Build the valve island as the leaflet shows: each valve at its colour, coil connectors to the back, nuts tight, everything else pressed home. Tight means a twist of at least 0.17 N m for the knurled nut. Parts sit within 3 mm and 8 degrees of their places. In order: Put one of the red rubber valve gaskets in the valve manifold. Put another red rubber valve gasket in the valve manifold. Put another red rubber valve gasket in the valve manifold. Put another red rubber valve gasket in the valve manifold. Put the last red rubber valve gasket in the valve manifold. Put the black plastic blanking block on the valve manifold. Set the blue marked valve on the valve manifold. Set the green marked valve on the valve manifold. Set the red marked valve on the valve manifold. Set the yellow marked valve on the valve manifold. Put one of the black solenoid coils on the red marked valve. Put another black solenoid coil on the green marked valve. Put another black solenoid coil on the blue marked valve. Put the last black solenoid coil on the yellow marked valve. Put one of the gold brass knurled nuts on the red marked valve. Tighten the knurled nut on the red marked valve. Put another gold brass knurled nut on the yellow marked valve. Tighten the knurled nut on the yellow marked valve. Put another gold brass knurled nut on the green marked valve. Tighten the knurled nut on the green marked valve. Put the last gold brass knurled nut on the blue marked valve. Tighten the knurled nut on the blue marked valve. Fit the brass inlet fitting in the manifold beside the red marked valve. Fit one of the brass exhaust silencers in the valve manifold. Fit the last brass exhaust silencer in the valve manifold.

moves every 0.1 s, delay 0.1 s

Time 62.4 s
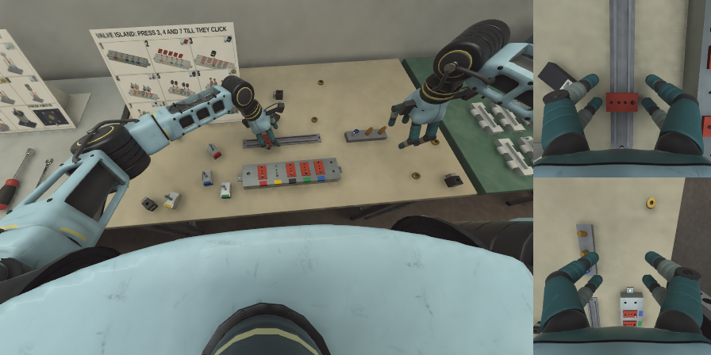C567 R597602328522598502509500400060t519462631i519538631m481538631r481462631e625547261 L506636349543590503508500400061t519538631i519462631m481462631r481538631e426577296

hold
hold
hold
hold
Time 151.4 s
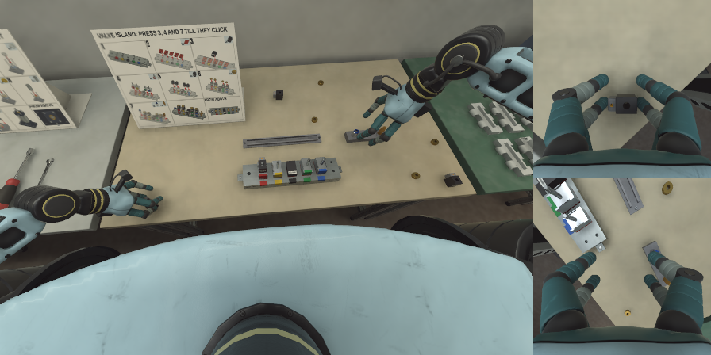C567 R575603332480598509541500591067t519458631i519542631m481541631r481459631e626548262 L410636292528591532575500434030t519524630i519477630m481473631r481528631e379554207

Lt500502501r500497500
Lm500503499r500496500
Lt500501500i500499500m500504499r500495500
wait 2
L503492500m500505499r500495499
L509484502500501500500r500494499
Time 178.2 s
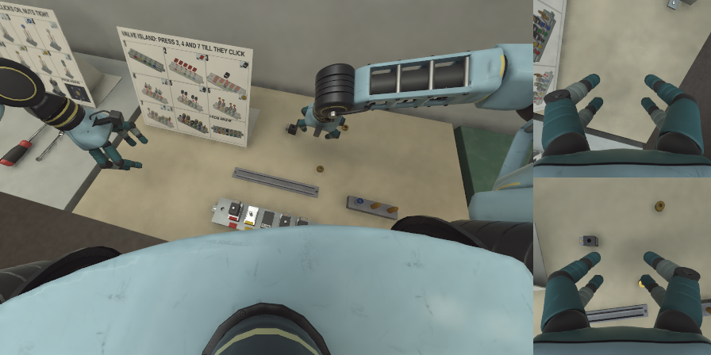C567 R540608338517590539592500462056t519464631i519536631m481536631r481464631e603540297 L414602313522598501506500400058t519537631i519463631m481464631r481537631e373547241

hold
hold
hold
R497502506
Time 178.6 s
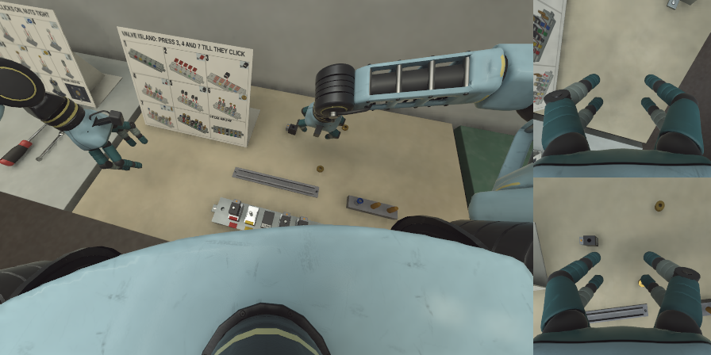C567 R541608338517590539592500462056t519464631i519536631m481536631r481464631e603540297 L414602313522598502506500400058t519537631i519463631m481464631r481537631e373547241

R493506515
R485512531
R478517545
R472524555
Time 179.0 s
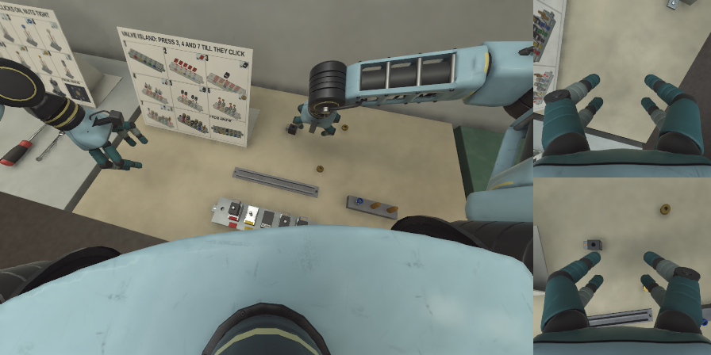C567 R538610344517590539592499462056t519464631i519536631m481536631r481464631e600540300 L414602313521598502506500400058t519537631i519463631m481464631r481537631e373547241

R471528557
R475533548501499501500
R482534535
R490530519
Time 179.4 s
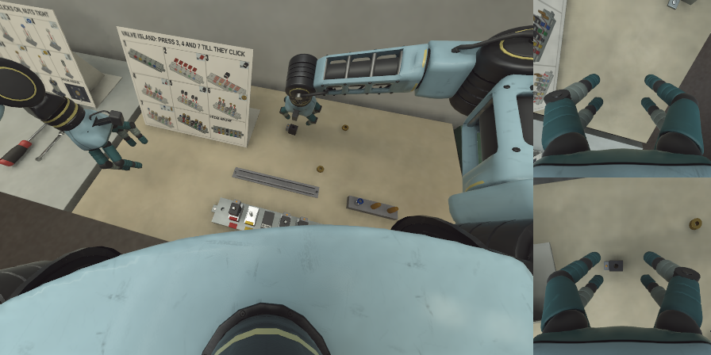C567 R530619360517591538592499462056t519464631i519536631m481536631r481464631e588545307 L414602313522598501506500400058t519537631i519463631m481464631r481537631e373547241

R496523509
R500514503
hold
hold
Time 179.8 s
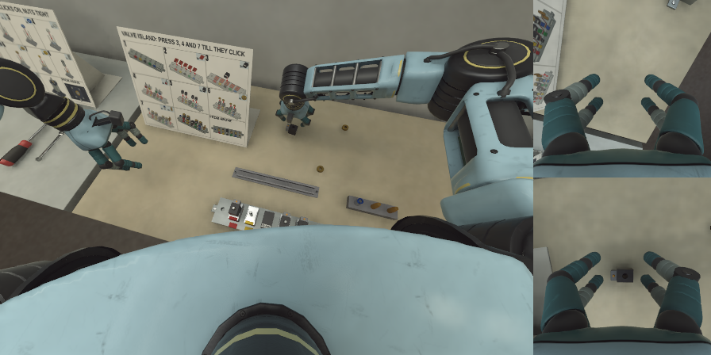C567 R527627364517591539593499462056t519464631i519536631m481536631r481464631e582550309 L414602313522598502506500400058t519537631i519463631m481464631r481537631e373547241

hold
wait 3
R501505499
R500511499
R500518499e493507502
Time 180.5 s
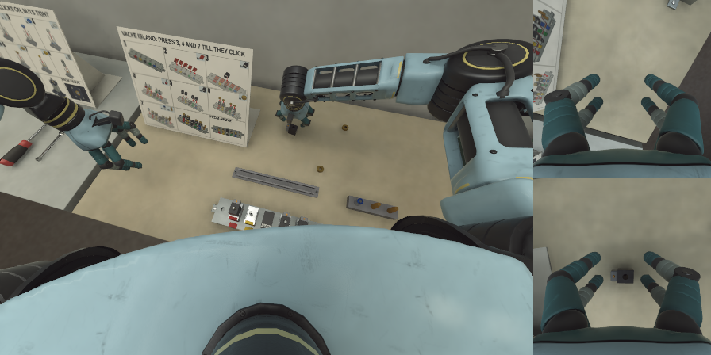C567 R528627364516590540593500462056t519464631i519536631m481536631r481464631e582550309 L414602313522598502506500400058t519537631i519463631m481464631r481537631e373547241

R500522499e492507502
R501520499e495508501
R501515499e495506501
R501509499e498506500
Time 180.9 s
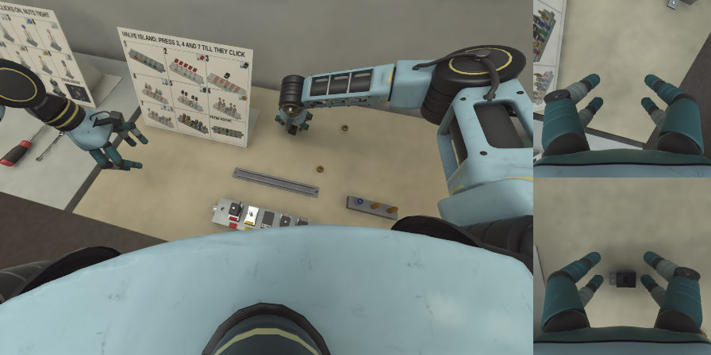C567 R527634364516590539593500462056t519464631i519536631m481536631r481464631e581553310 L414603313522598502506500400058t519537631i519463631m481464631r481537631e373547241

Re499503500
hold
hold
hold
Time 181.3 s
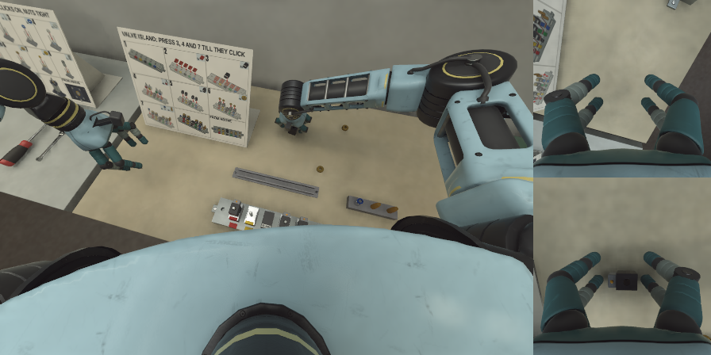C567 R527636364516590540593500462056t519464631i519536631m481536631r481464631e580554310 L414602313522598502506500400058t519537631i519463631m481464631r481537631e373547241

hold
Rt500510500i500490500m500490500r500511500
Rt500504500i500494500m500495500r500506500
Rt500504500i500496500r500504500
Rt500504500i500495500m500495500r500505500
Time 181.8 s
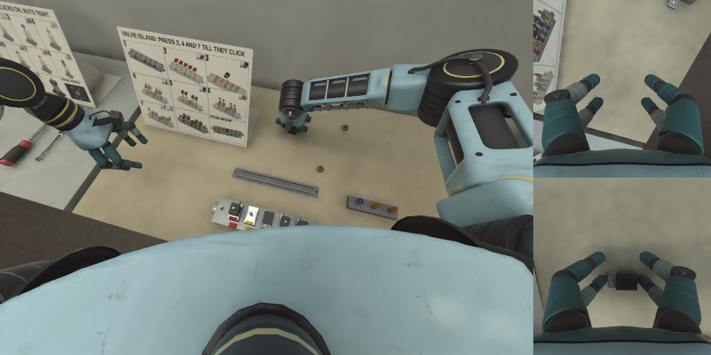C567 R527636364516590540593500462044t519470631i519530631m481530631r481470631e580554310 L414602313522598502506500400058t519537631i519463631m481464631r481537631e373547241

Rt500504499i500496499m500496499r500504499
Rt500507498i500490498m500490498r500510498
Rt500502500i500498500m500498500r500502500
Rt500503499i500495499m500494499r500506499
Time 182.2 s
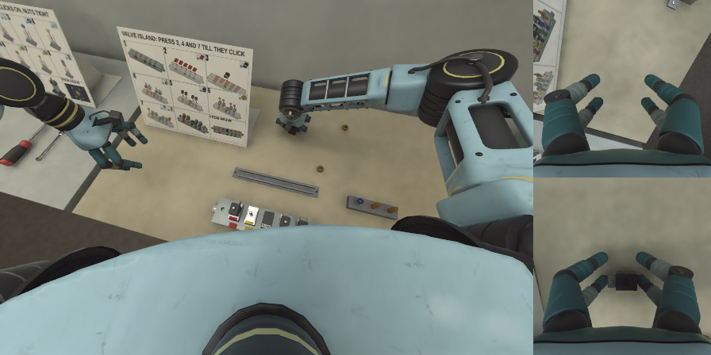C567 R527636364516590540593500462032t519476630i519524630m481527631r481473631e580554310 L414602313522598502506500400058t519537631i519463631m481464631r481537631e373547241

R501499499t500505499i500492498m500489498r500511498
Rt500506498i500491497m500487497r500513497
Rt500497501i500504501m500498500r500502500
Rt500495502
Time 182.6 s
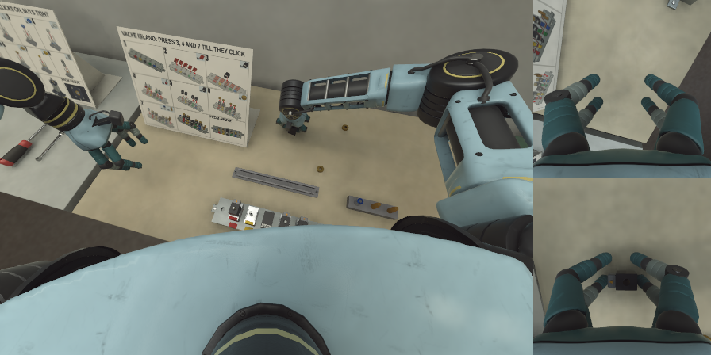C567 R527636364516590540593500462021t519480629i519517628m481527631r481473631e580554310 L414602313522598502506500400058t519537631i519463631m481464631r481537631e373547241

hold
Rm500497500r500503500
Rm500496500
R500495498500501500500r500504500
R499488495500502500500
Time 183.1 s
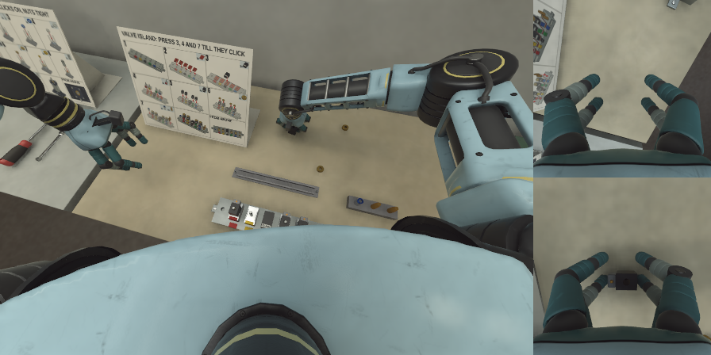C567 R527636364516590540593500462035t519475631i519525631m481528632r481472631e580553310 L414602313522598502506500400058t519537631i519463631m481464631r481537631e373547241

R495480484500508501500m500495499r500505499
R488475466500516501500
R481473447500525500500r500506499
R476474434500531500500m500494499
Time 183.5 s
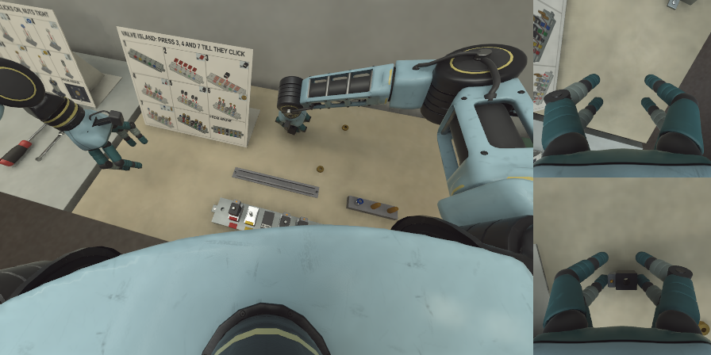C567 R526631360518591538590501456035t519474631i519525631m481527632r481473632e581551310 L414602313522598501506500400058t519537631i519463631m481464631r481537631e373547240

R473476428499534499500r500506499
R472477426499535499500e468500507
R472478425499535499500m500493499r500507499e465502506
R473477425499536499500m500493498e461496505 Le500500501
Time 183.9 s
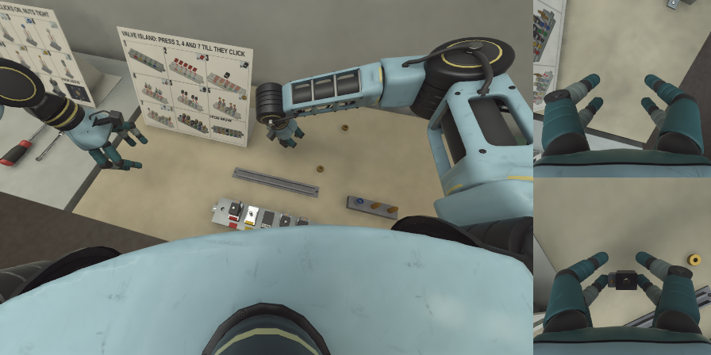C567 R517623337531591529567501425035t519474631i519525631m481527632r481473632e571551312 L414602313522598501506500400058t519537631i519463631m481464631r481537631e373547241

R473477424499536500500r500507498e457484504 Le499501501
R473478424499536499500m500492498r500508498e455474502
R473477424499536499500e454472499
R474477424499536499500e455479496
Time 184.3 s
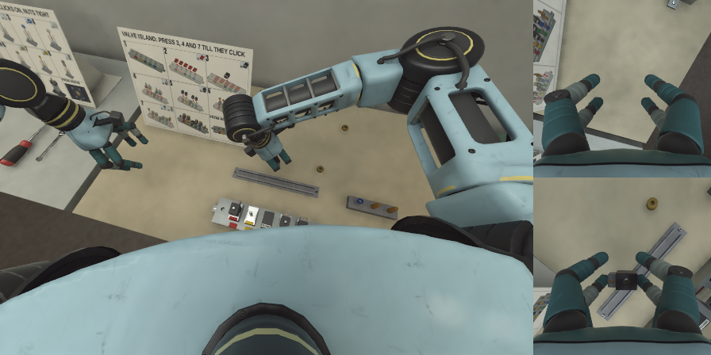C567 R509617316538591517539501408035t519474631i519525631m481527631r481473631e562547314 L414602313522598501506500400058t519537631i519463631m481464631r481537631e373547241

R474478425499536500500m500491498r500508498e460478494
R475478426498535500500r500509498e463485493
R477482432498533500500e468490493
R480488441498529500500
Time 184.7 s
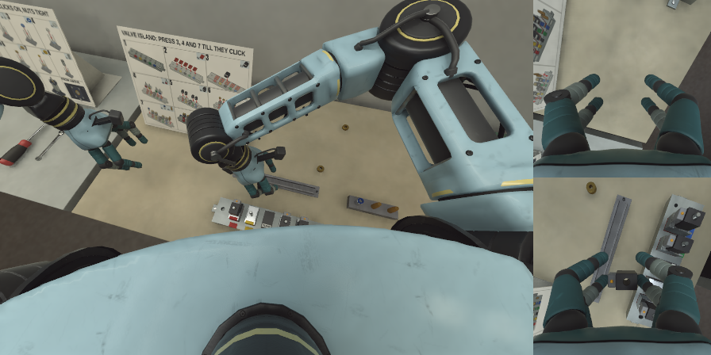C567 R501609293542591502502501400035t519474631i519525631m481527631r481473631e549539312 L414602313522598501506500400058t519537631i519463631m481464631r481537631e373547241

R486497456499521500500m500490498
R492505473499513500500r500510498
R497508486
R499507494
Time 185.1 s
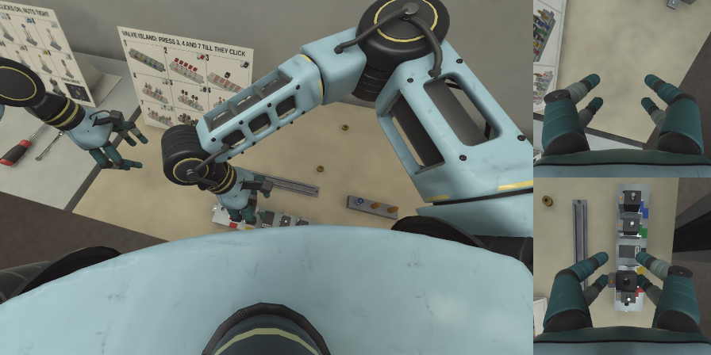C567 R495607278541591491476501403035t519474631i519525631m481527631r481473631e542539311 L414602313522598501506500400058t519537631i519463631m481464631r481537631e373547241

Rm500489497r500510497
hold
Rr500511497
Rm500489497
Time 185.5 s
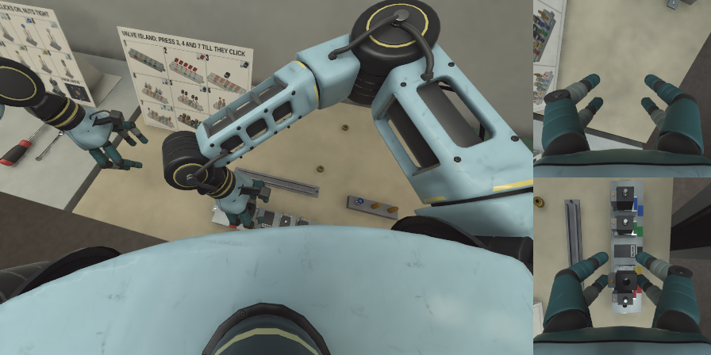C567 R494609277541591489474500403035t519474631i519525631m481527631r481473631e541540311 L414602313522598502506500400058t519537631i519463631m481464631r481537631e373547241

hold
Rm500488497
Rr500512497
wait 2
R501500499r500513497
R501502500
R501505500m500487497
R501506500
R501507499r500514497
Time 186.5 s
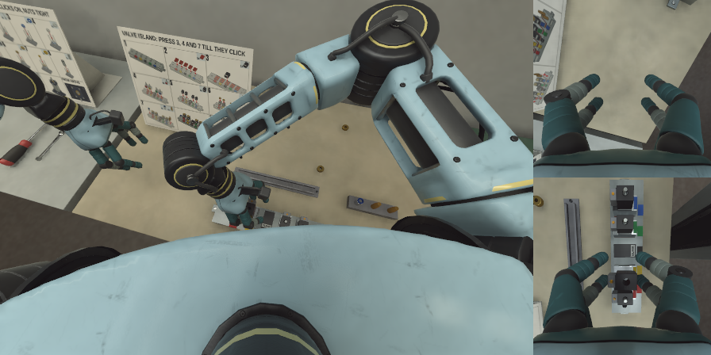C567 R494610277541591489474500403035t519474631i519525631m481527631r481473631e541541311 L414602313522598502506500400058t519537631i519463631m481464631r481537631e373547241

R502507499
R502507499
R501507499m500486497
R501507499
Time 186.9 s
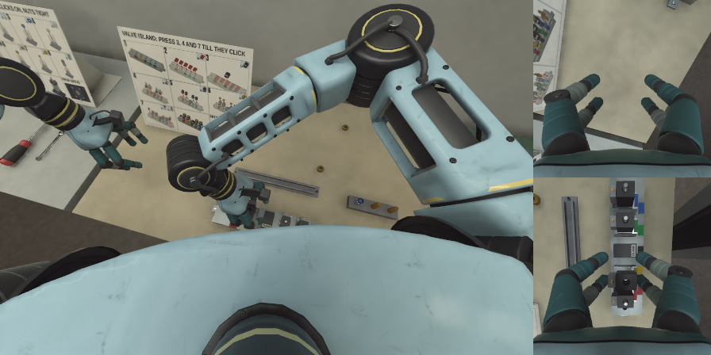C567 R495612277541591489474500403035t519474631i519525631m481527631r481473631e540542311 L414602313522598502506500400058t519537631i519463631m481464631r481537631e373547241

R501507499r500514497
R501507499
R501507499r500515496
R501507499m500485496
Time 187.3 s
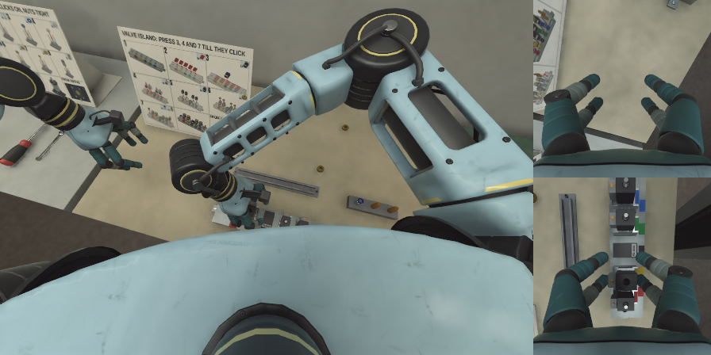C567 R494615277541591489474500403035t519474631i519525631m481527631r481473631e540543311 L414602313522598502506500400058t519537631i519463631m481464631r481537631e373547241

R501507499
R501507499
R501508499r500516496
R501508499
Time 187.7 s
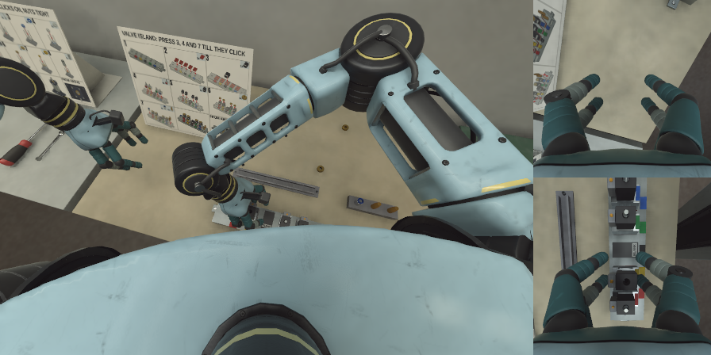C567 R494617277541591489474500403035t519474631i519525631m481527631r481473631e539544311 L414602313522598502506500400058t519537631i519463631m481464631r481537631e373547241

R501507499m500484496
R501506499
R501505499r500516495
R501504499
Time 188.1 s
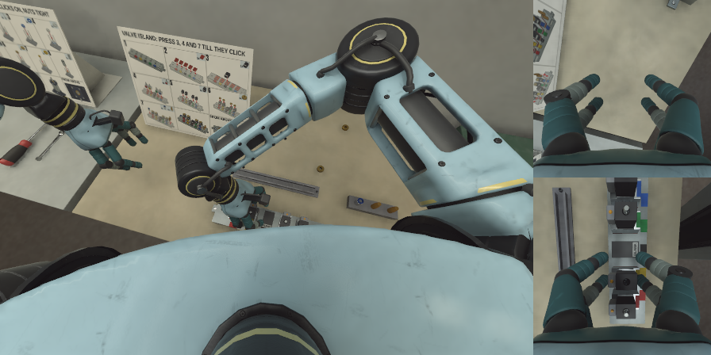C567 R494620277541591489474500403035t519474631i519525631m481527631r481474631e539545310 L414602313522598502506500400058t519537631i519463631m481464631r481537631e373547241

hold
Rm500483495
Rr500517495
hold
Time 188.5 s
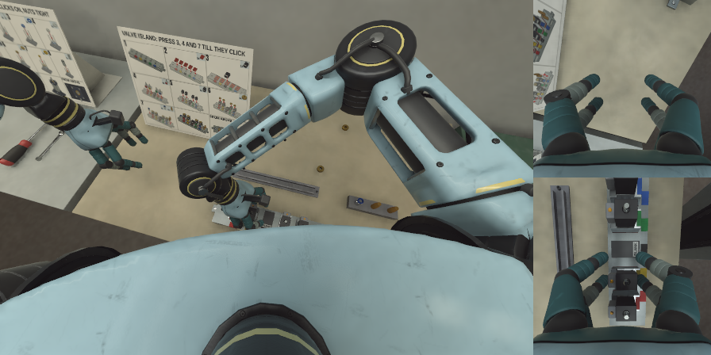C567 R494620277541591489474500403035t519474631i519525631m481527631r481474631e539546310 L414602313522598502506500400058t519537631i519463631m481464631r481537631e373547241

hold
Rt500488500i500512501m500495498r500505498
Rm500497498r500503498
Ri500510500m500499498r500501498
Rm500500498r500499498
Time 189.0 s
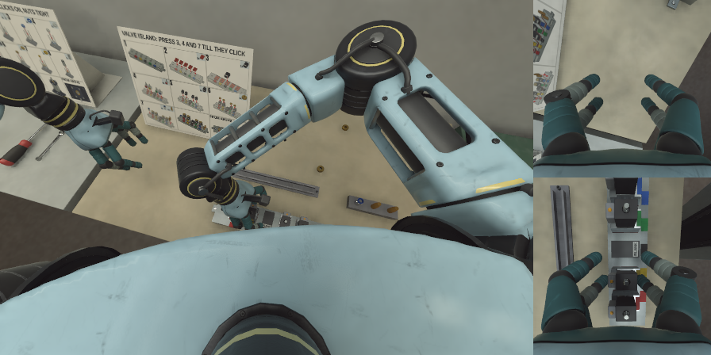C567 R494621277541591489474500403054t519465631i519534632m481528631r481473631e539546310 L414602313522598502506500400058t519537631i519463631m481464631r481537631e373547241

Rt500499500m500501499r500498499
Rm500503500r500497500
Rm500505501r500496501
Rm500507501r500493501
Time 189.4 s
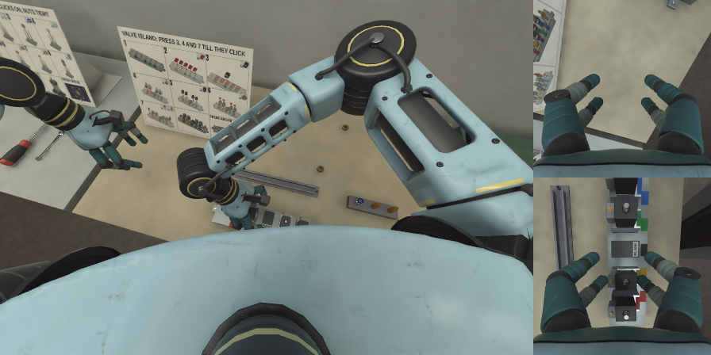C567 R494621277541591489474500403058t519463631i519537631m481529630r481470630e539546310 L414602313522598502506500400058t519537631i519463631m481464631r481537631e373547241

Rm500507501
Rr500495501
hold
hold
R501491500
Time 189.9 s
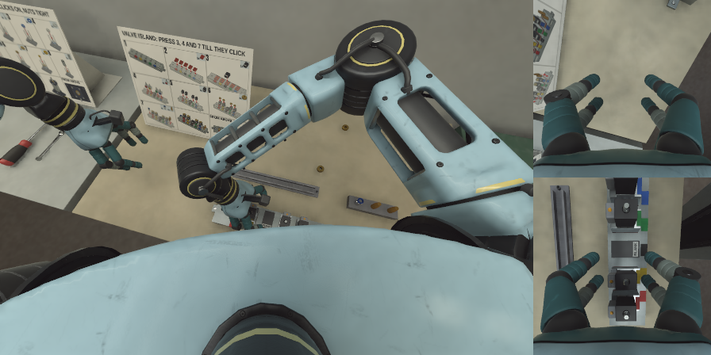C567 R494620277541591489474500403058t519463631i519537631m481537631r481463631e539545311 L414602313522598502506500400058t519537631i519463631m481464631r481537631e373547241

R501482500
R501471500
R501464499
R501467499
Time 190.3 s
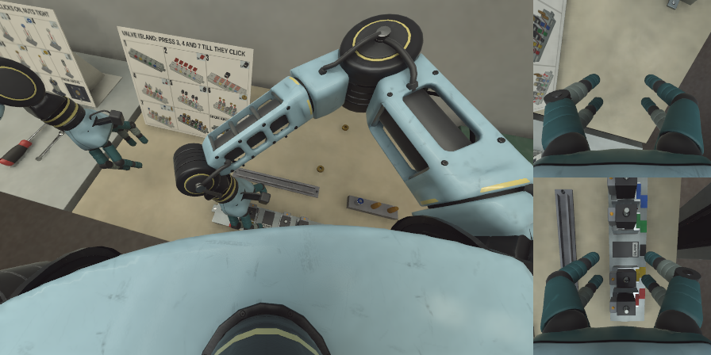C567 R494615277541591489474500404058t519463631i519537631m481537631r481463631e540542311 L414602313522598501506500400058t519537631i519463631m481464631r481537631e373547241

R502474499
R501485499
R501492499
R501497499
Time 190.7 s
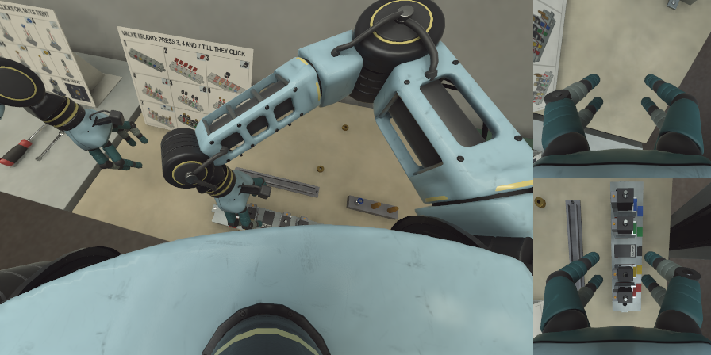C567 R494607277540591489474500403058t519463631i519537631m481537631r481463631e541539311 L414602313522598502506500400058t519537631i519463631m481464631r481537631e373547241

hold
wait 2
Rt500496501i500504501m500505501r500496501
Rt500487502i500514502m500514502r500486502
Rt500478501i500523501m500523501r500477501
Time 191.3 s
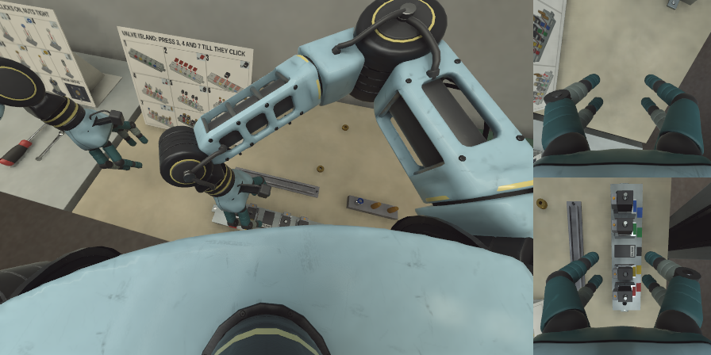C567 R494607277541591489474500403062t519461632i519539632m481539631r481461632e541539311 L414602313522598502506500400058t519537631i519463631m481464631r481537631e373547241

Rt500477499i500525499m500524499r500475499
Rt500483498m500518498
hold
Rt500497499
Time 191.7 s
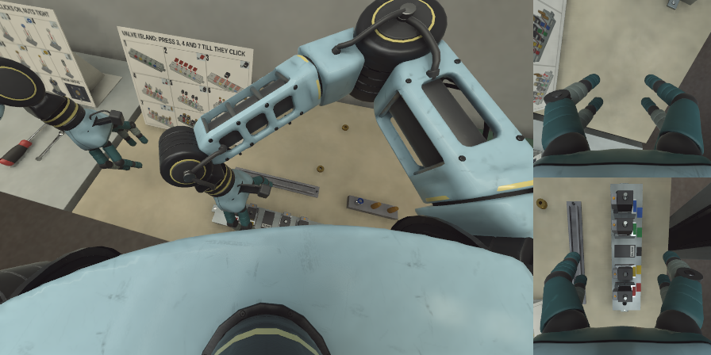C567 R494607277541591489474500403112t519435632i519564632m481563632r481436632e541539311 L414602313522598502506500400058t519537631i519463631m481464631r481537631e373547241

hold
R502500500t500506500i500495500m500494500r500505500
R507501504500495501500t500512500i500488500m500488500r500511500
R514502511500487502500t500512500m500488500r500511500
R527504523500475505500t500511499i500490499m500489499r500510499
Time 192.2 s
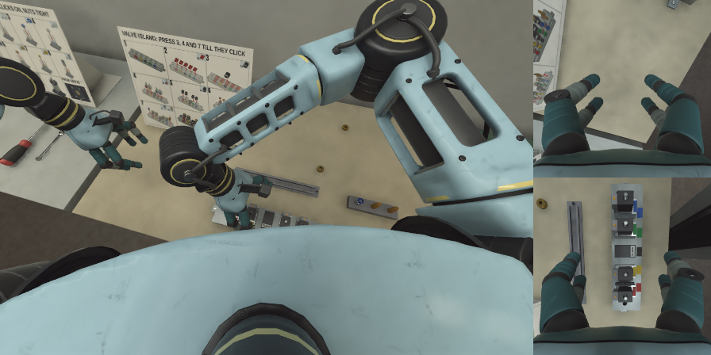C567 R495607277541591489475500403105t519440632i519561632m481561631r481439632e542539311 L414602313522598502506500400058t519537631i519463631m481464631r481537631e373547241

R539506534500463507500t500511500i500490500m500489500r500510500
R549508543500454509500t500511495i500489498m500488496r500511499
R554509547499449510500t500513488i500488492m500488489r500511493
R557509549498446510500t500517483i500487487m500485485r500511488
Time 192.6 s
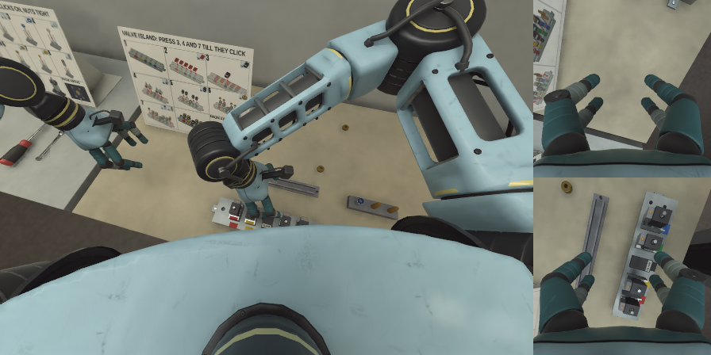C567 R507609288534594504514499401073t519457629i519546631m481545630r481453631e560537313 L414602313522598502506500400058t519537631i519463631m481464631r481537631e373547241

R557509550496445509500t500514485i500484483m500485484r500516482
R558509550495445508500t500510489i500487486m500488488r500514485
R558509551494445507500t500507494i500490489m500491491r500511489
R558509551493445507500t500502497i500492493m500493495r500509493
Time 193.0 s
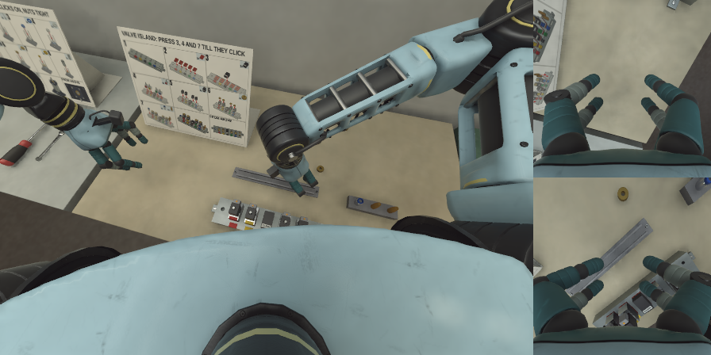C567 R521612303520597514561499421042t519473612i519530616m481529614r481469616e582536309 L414602313522598502506500400058t519537631i519463631m481464631r481537631e373547241

R558509552493445506500t500503498i500498497m500498497r500502497
R558509552492445504500i500497499m500497499r500502498e556509453
R558510553491446502500t500501499i500500499m500499499e540508462
R557510553491446501500t500502499i500496498m500496498r500504498e523505475
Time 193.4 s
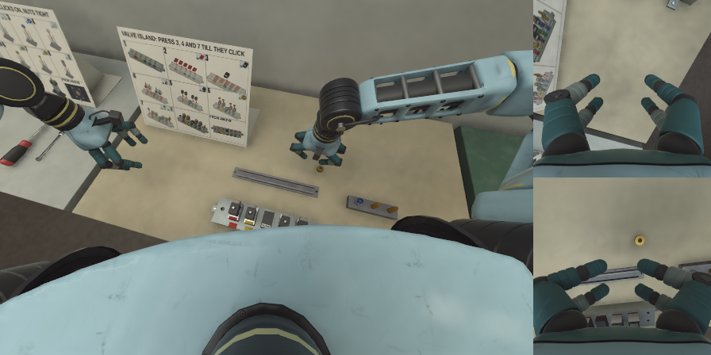C567 R538615319505599512595499469032t519477609i519524610m481524609r481475610e607539293 L414602313522598502506500400058t519537631i519463631m481464631r481537631e373547241

R556510554491446500500t500501500i500498499m500499499r500501499
R556510553491445498500t500502499i500496498m500496498r500503498
R556510553491445497500t500500501i500500501m500501501r500500501
R556511552492445495500i500501501r500500501
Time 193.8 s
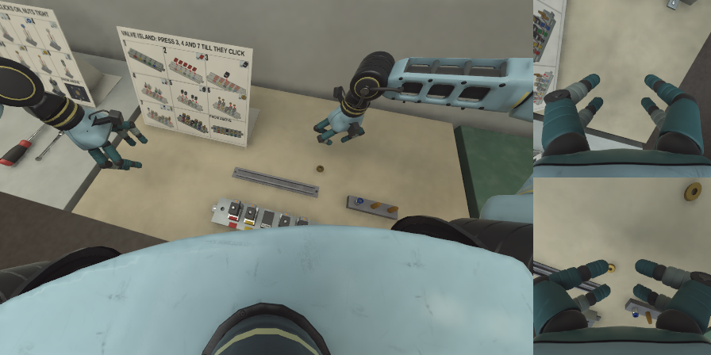C567 R556618335499600502596500527028t519478608i519522608m481522608r481477608e613541287 L414602313522598502506500400058t519537631i519463631m481464631r481537631e373547241

R554512552493446494500t500499501
R553517550494447493500
R549522547495450492500
R540529537497459493500
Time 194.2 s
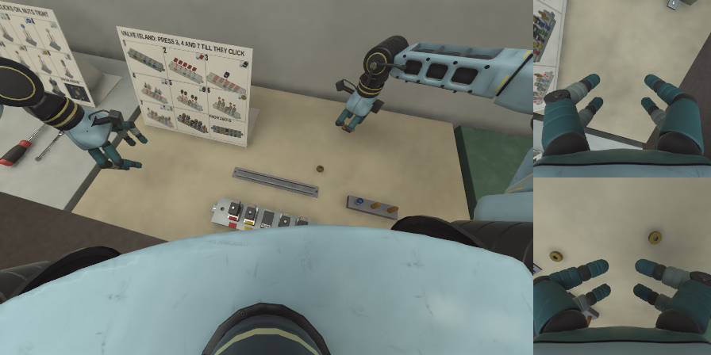C567 R573622351506600494565501576029t519478609i519522609m481522609r481477609e608543292 L414602313521598502506500400058t519537631i519463631m481464631r481537631e373547241

R529533527499470494500
R517530515500482496500
R508523507
R502514502
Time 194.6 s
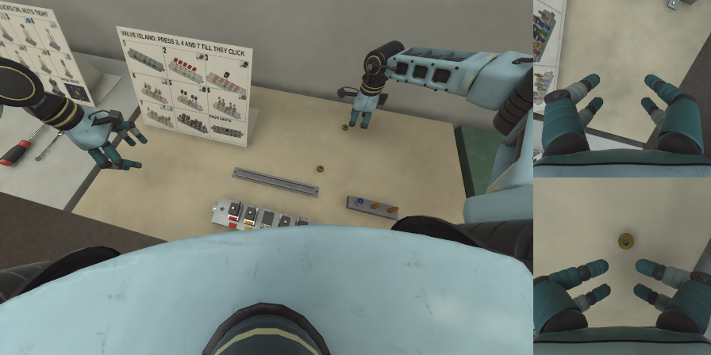C567 R585633361514599494532501595029t519478609i519522609m481523609r481477609e602549298 L414602313521598502506500400058t519537631i519463631m481464631r481537631e373547240

hold
hold
hold
hold
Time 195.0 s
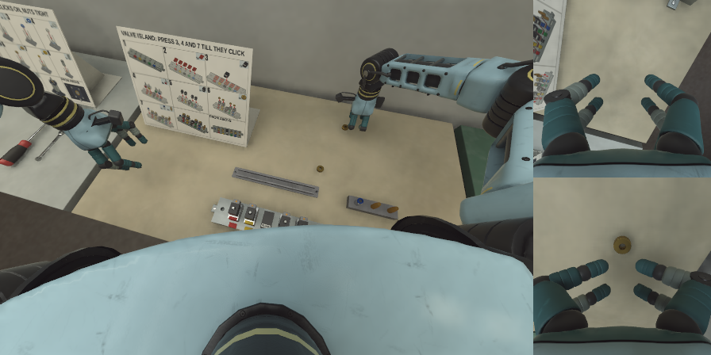C567 R585635362515599495530500595029t519478609i519522609m481523609r481477609e601550299 L414602313522598502506500400058t519537631i519463631m481464631r481537631e373547241

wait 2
R500504499e496499503
R499509500
R499515500
R499519500
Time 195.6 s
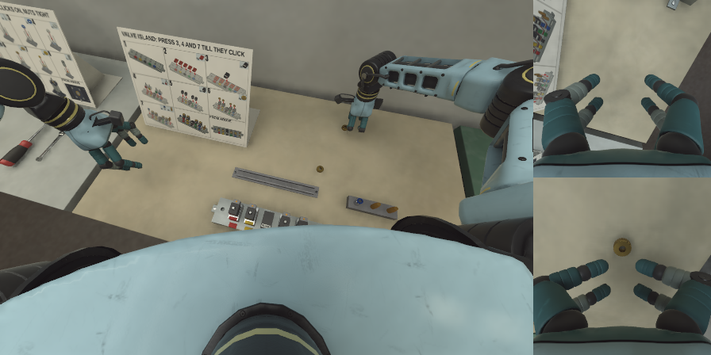C567 R585638362515599495530500595029t519478609i519522609m481523609r481477609e600551300 L414603313522598502506500400058t519537631i519463631m481464631r481537631e373547241

R500517499
R500513499
R500507499
hold
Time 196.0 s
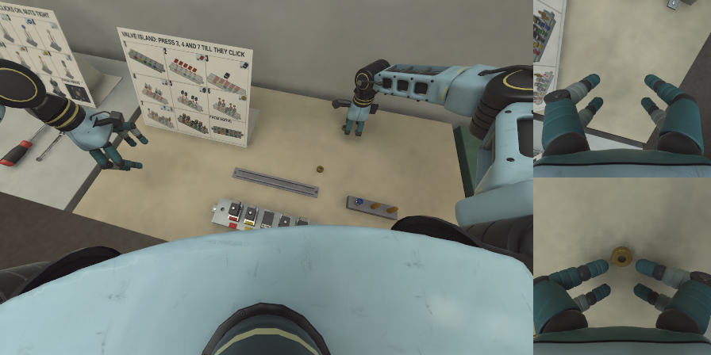C567 R585643362515599495530500595029t519478609i519522609m481523609r481477609e599553300 L414603313522598502506500400058t519537631i519463631m481464631r481537631e373547241

R500501499
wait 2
Rt500505500i500495500m500495500r500505500
hold
Rt500505500i500495500m500495500r500505500
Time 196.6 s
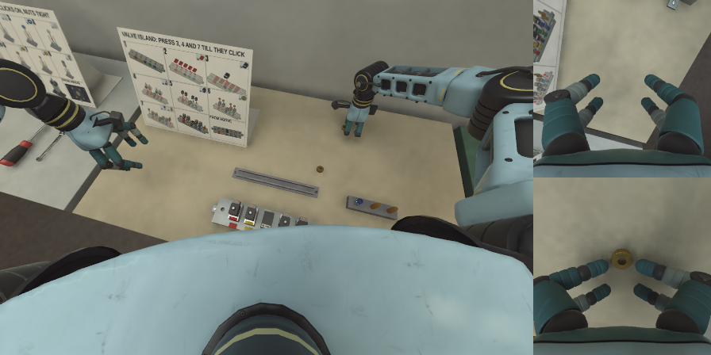C567 R585644362515599495530500595025t519480609i519521609m481521609r481479609e599553301 L414603313522598502506500400058t519537631i519463631m481464631r481537631e373547241

Rt500505500i500495500m500495500r500505500
Rt500505500i500495500m500495500r500505500
Rt500505500i500495500m500495500r500505500
Rt500499500i500501500m500495500r500505500
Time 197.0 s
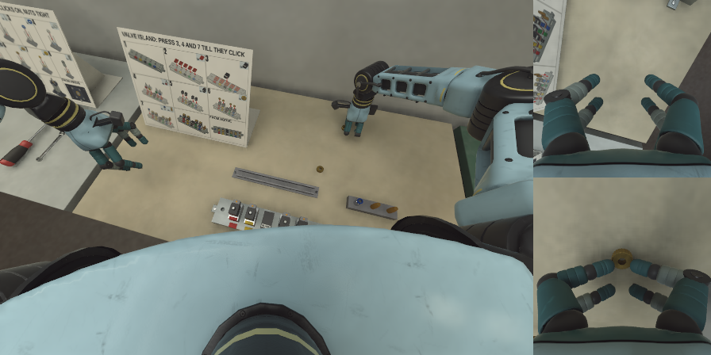C567 R585643362515599495530500595014t519485609i519516609m481515609r481485609e599553301 L414603313522598502506500400058t519537631i519463631m481464631r481537631e373547241

Rm500495500r500505500
Ri500501499m500495500r500505500
Rm500495500r500505500
Rm500495500r500505500
